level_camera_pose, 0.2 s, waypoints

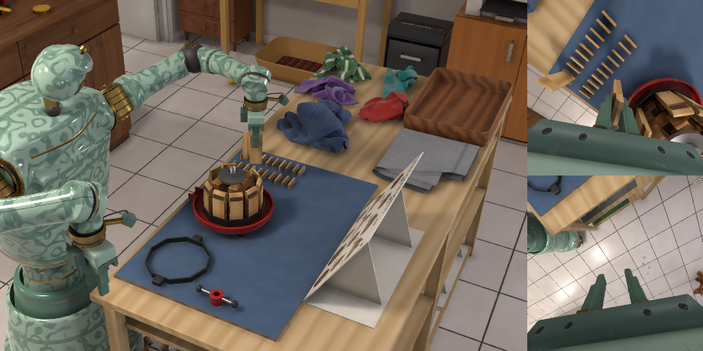R -326 1003 1052, 1 100 1, 71 0 -70, 34. L -12 1134 1807, 0 100 2, 3 2 -100, 13. Base. Camera 1297, 1 57 82, 100 -1 0
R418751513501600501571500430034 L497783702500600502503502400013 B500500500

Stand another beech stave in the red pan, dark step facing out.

R418751513500600501571500429034 L492784682500600501456501410000
